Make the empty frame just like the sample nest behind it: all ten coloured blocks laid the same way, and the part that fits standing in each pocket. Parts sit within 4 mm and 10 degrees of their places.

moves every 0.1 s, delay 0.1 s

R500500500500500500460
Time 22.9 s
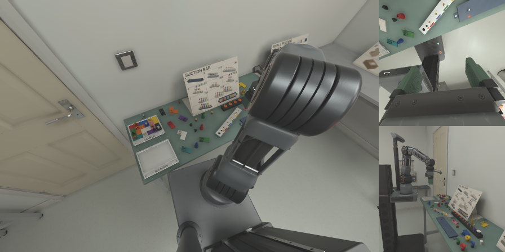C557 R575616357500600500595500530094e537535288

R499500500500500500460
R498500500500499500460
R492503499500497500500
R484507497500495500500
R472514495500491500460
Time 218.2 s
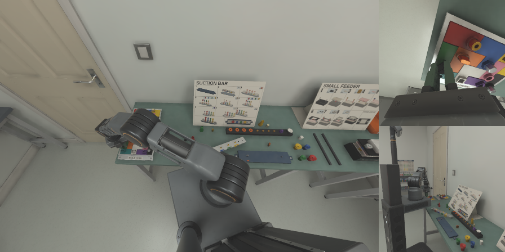C557 R400689338501600500588499547014e463589308

R500504500
R500504500
hold
hold
R501501500500500500510
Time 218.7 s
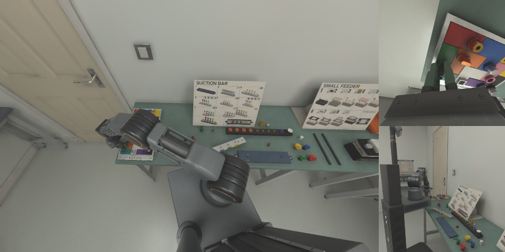C557 R400690338501600500588500547014e462591308

R501500500500500500508
hold
R500500500
hold
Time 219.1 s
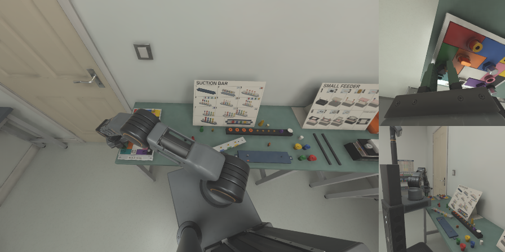C557 R401690338501600500588499547023e463590308

hold
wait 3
R500497500
R501492500500500500503
R503484500
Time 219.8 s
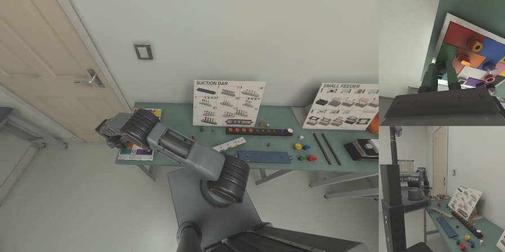C557 R400689338501600500588499547022e463590308

R507478501500501501500
R516478503500502500500
R527482505500503500500
R541489508500505500500
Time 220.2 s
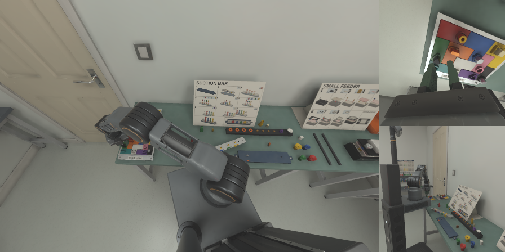C557 R405681339500600500589500545025e466582308

R552495510500507500500
R560499510500508499500
R566500510500508499500
R568501510500508500500
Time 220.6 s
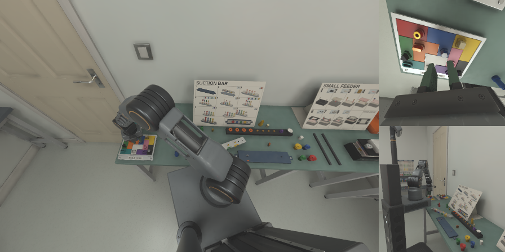C557 R428679342500600500593500536025e475569310

R569500510500508500500
R569500509500508499500
R569500507500509499500
R569501506500509500500
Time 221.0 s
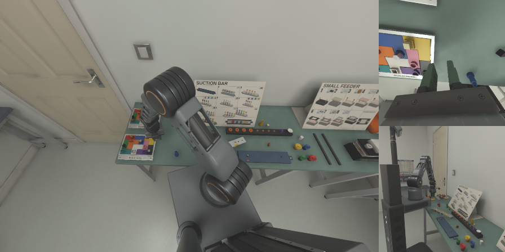C557 R456679346500600500597500525025e488558314

R569501506500508500500
R569500506500508499500
R569500505500508499500
R569500504500508499500
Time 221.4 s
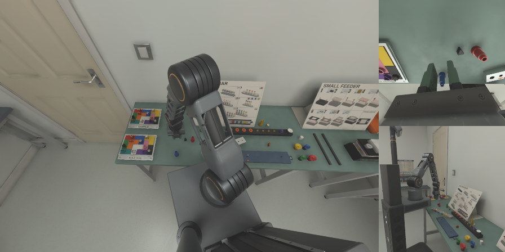C557 R485679348500600500599500513025e502552318

R570500503500509499500
R570500503500509499500
R570500502500508499500
R570501501500508499500
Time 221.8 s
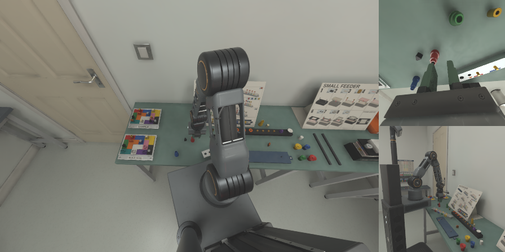C557 R514678349499600500600501500025e518549321

R570501500500508499500
R570500500500508499500
R571500499500509499500
R571500498500509499500
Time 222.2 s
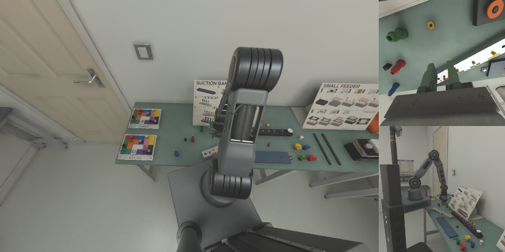C557 R543679349499600500599501489025e536548321

R571500497500508499500
R570500497500508499500
R570500496500509499500
R570500495499509499500
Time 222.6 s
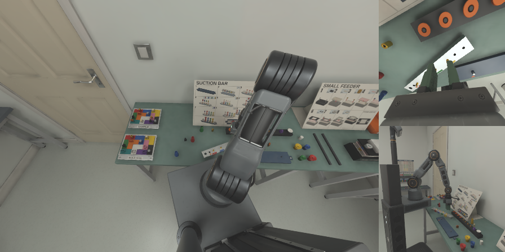C557 R572679347499600501597501476025e554550318

R570501494499508499500
R570503494500508499500
R569506493500508499500
R563509493500507499500
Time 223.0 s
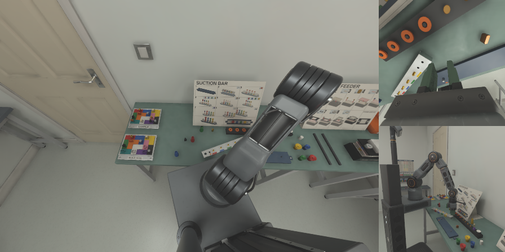C557 R600679345499600501594501465025e568555315

R555512494500506499500
R542512496500505500500
R530511497499504500500
R518507499
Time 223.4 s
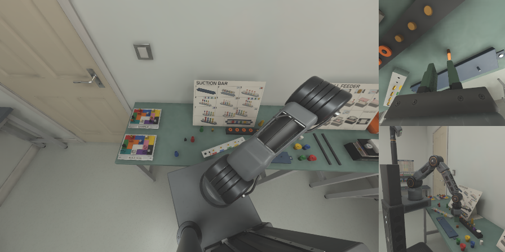C557 R621684342499600501590501457025e581564313

R509504500500501499500
hold
hold
hold
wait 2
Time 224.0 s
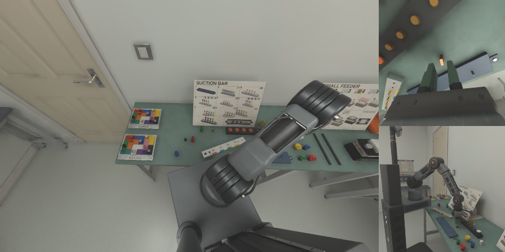C557 R624686342500600500590500456025e583567313

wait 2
R500503500
R501506501
R501510501
R500512500
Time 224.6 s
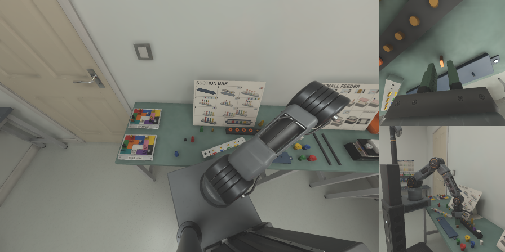C557 R625687342500600500590500456025e584568313

R500513500
R500512500
R500510500
R500506500
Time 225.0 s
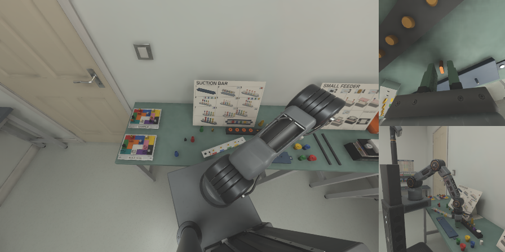C557 R624693342500600500590500456025e586572314

hold
hold
R500500500500500500476
hold
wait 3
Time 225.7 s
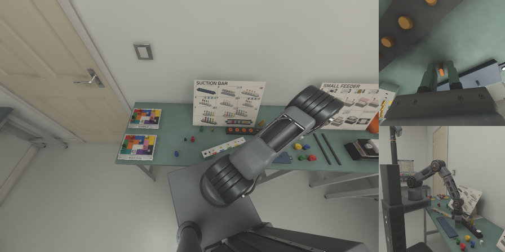C557 R625694342500600500590500456024e586573315

hold
hold
hold
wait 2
R499497500
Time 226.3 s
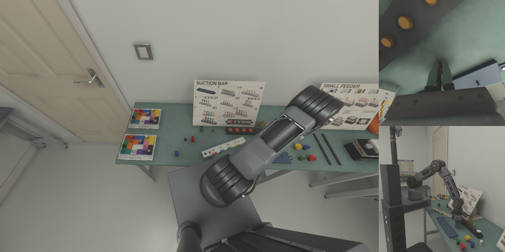C557 R625694342500600500590500456007e586573315

R497493501
R490484502500498500500
R482476504500495500500
R469468507500491500500
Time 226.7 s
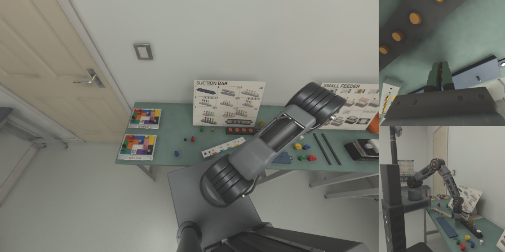C557 R622689343500600500590500457007e584570314

R456466509499489500500
R444471510499486500500
R436478510500484501500
R430487509500482501500
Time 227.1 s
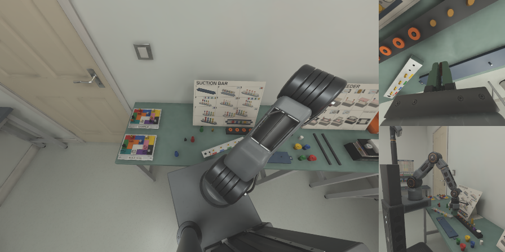C557 R602676346501600500597499474007e571557314

R428494507500481501500
R428499505500481501500
R428500503500482501500
R427501501500482501500
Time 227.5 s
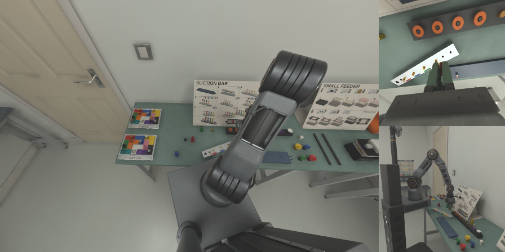C557 R573674349501600500600499500007e555549315

R427501500500481501500
R428501498500481501500
R428500497500482501500
R428500495500482501500
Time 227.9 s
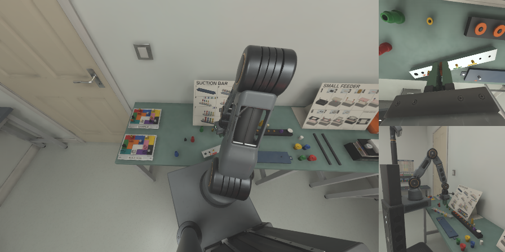C557 R543674348501600500596499527007e539546317

R427500494500482501500
R427500493500482501500
R427500493500481501500
R428501492499481501500
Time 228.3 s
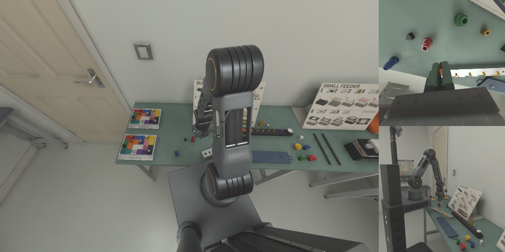C557 R513674346501600500586499551007e523545316

R428501490499482501500
R428500490500482501500
R428501489500482501500
R428503489499482501500
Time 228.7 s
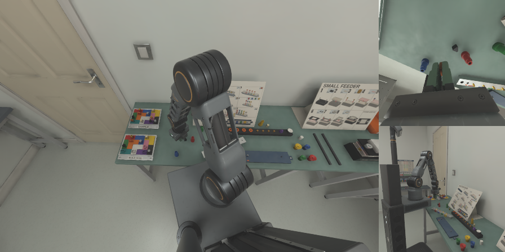C557 R484674342501600500570499572007e507547312

R427505489499481501500
R428506489500481501500
R429508489500482501500
R428511489500482501500
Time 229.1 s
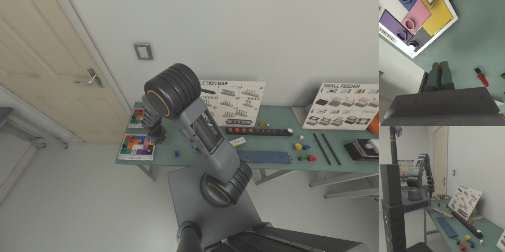C557 R454676337501600500548500588007e491553309

R428513489500482501500
R429513490500481501500
R431513491499482501500
R437512492499484501500
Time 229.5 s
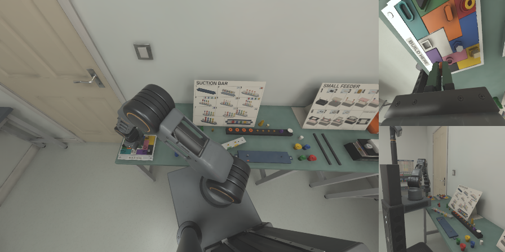C557 R424681333500600500523500597007e476565307

R447511493500487501500
R461508495500490501500
R474506497500493500500
R485504499
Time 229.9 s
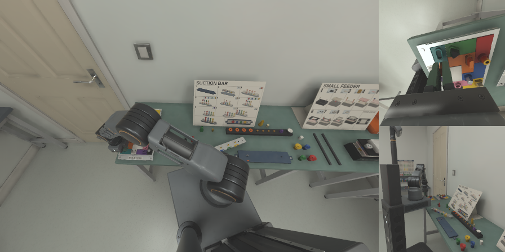C557 R405685330500600499506501600007e465580305

R493503500
R498501500500499501500
hold
hold
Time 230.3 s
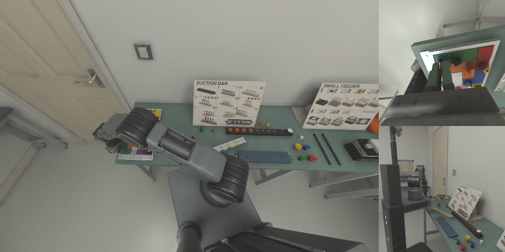C557 R402686330500600499503501600007e463584304

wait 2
R500501501
R499503501
R498504501
R497503500
R497503500
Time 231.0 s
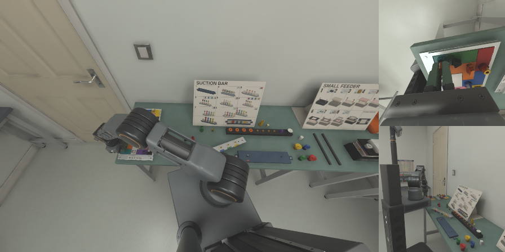C557 R401687330500600499503501600007e463585304

R498503500
R499504500
R500504500
R501504500
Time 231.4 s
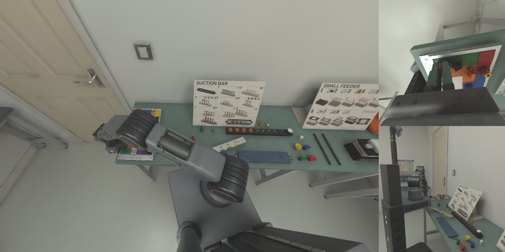C557 R400688330500600499503501600007e462586305

R501503500
hold
hold
R500500500499500500510
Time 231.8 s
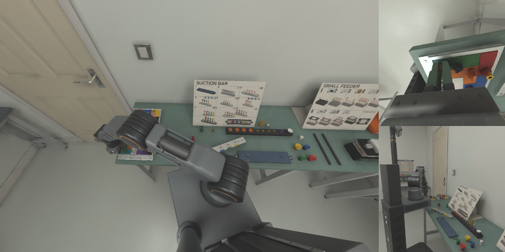C557 R400690330500600499503501600007e462587305

R500500500499500500508
hold
hold
hold
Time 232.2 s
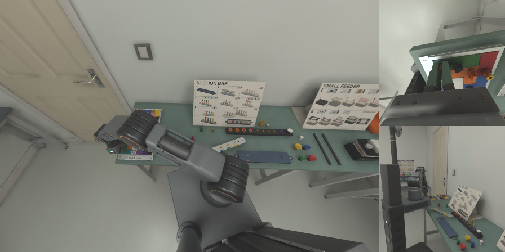C557 R400690330500600499503501600011e462587305

hold
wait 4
R500497500
R501492500500500500506
R503484501500501500500
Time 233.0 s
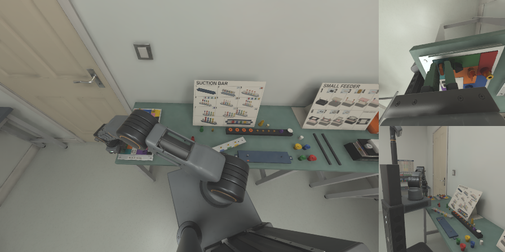C557 R400689330500600499503501600015e462587305

R506477503500502500500
R515474507500504500500
R526476510500506500500
R540484514500509500500
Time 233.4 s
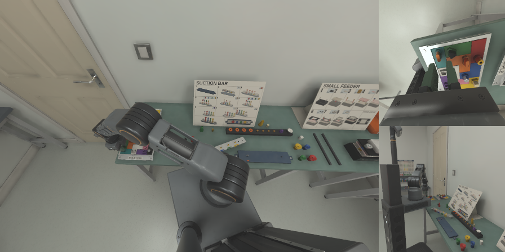C557 R405680332499600499508501600021e466579305

R550492517500512500500
R559497518500514499500
R565499517500516499500
R568500515500516500500
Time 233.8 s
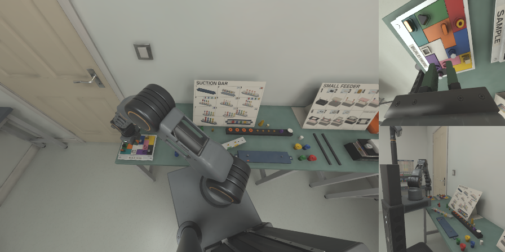C557 R427676339499600499525501597021e476566308

R569501514500516500500
R570500513500516499500
R570500511500517499500
R570500510500516499500
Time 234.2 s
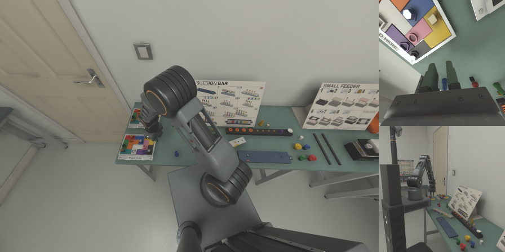C557 R456676345499600499547501588021e489556312

R570501509500516499500
R570501508500516499500
R570500507501516499500
R571500507501516499500
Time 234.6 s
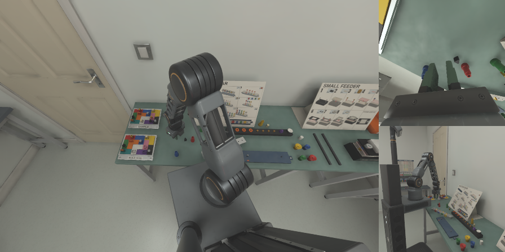C557 R485676348499600499566501575021e503550316

R571500507500517499500
R570500506500517499500
R571500506500516499500
R572500506500516499500
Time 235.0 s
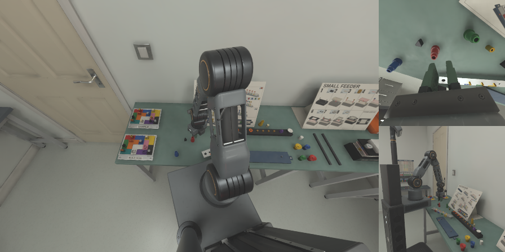C557 R514676350499600500582501557021e519547319

R571500507500516499500
R571500508500516499500
R571500508500516499500
R572501509500516499500
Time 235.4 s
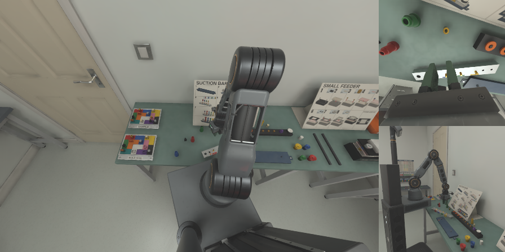C557 R544676353499600500593501536021e537548320

R571500510500516499500
R571500511500516499500
R571500513500517499500
R571500514500517499500
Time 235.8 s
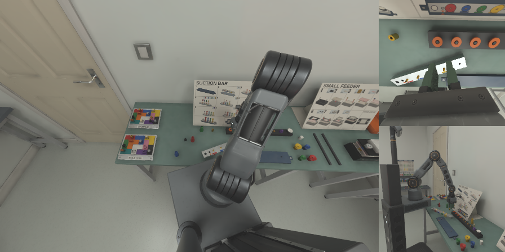C557 R573676357499600500599501514021e552551320

R571500516500516499500
R570500519500516499500
R568500522500516499500
R566500524500516499500
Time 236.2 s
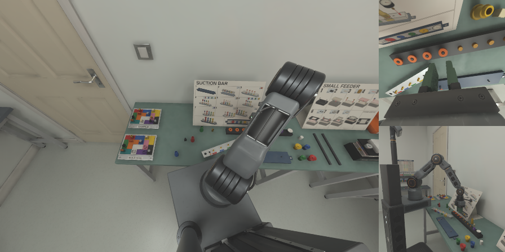C557 R602676364499600500599501490021e567559321

R563502526500515499500
R554507525500513499500
R544513523500511499500
R531518518500509499500
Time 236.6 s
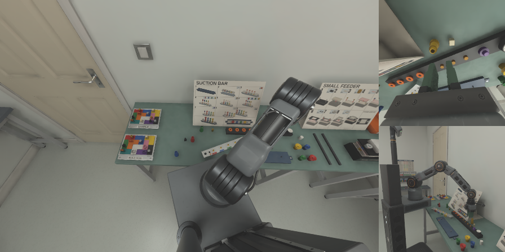C557 R626678374500600500595500470021e578574325

R520520513500506500500
R511516507
R504510503
R501504502501500499500
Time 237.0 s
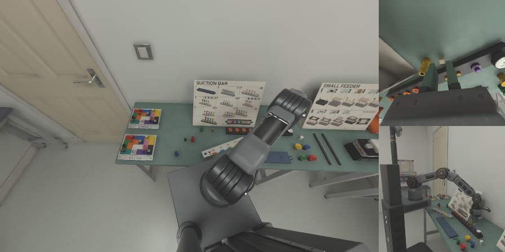C557 R634685378499600499593500463021e584587328

hold
hold
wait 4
R500503500
R500506500
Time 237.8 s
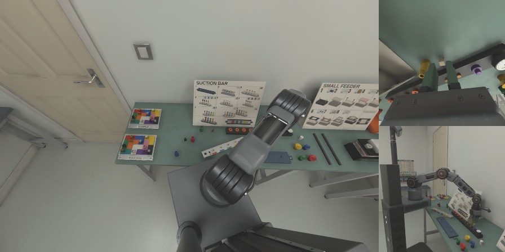C557 R634686378500600500593500463021e584588328

R500510500
R500512500
R500513500
R500513500
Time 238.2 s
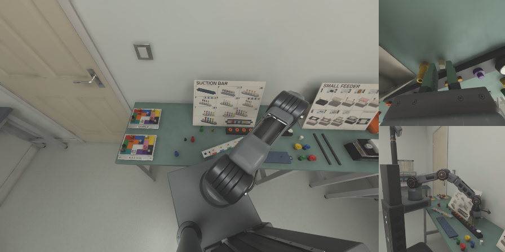C557 R634689378500600500593500463021e584591329

R500509500
R500506500
hold
hold
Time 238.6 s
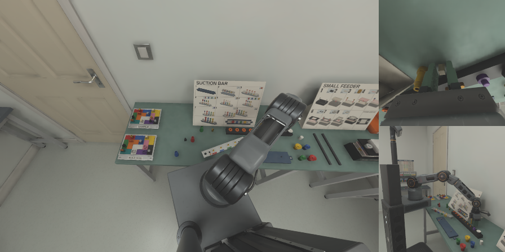C557 R634693378500600500593500463021e585594330

R500500500500500500479
hold
hold
hold
hold
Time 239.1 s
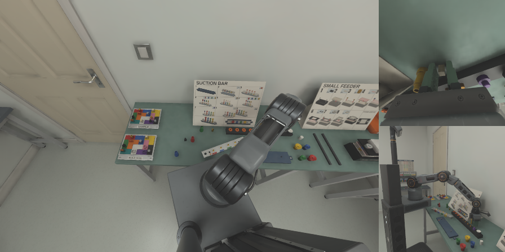C557 R634694378500600500593500463019e585594330

hold
hold
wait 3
R500497500
R500493500
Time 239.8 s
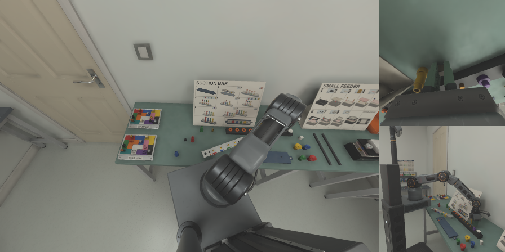C557 R634694378500600500593500463012e585594330

R500484500
R498476499
R494467498500499500500
R488464496499497500500
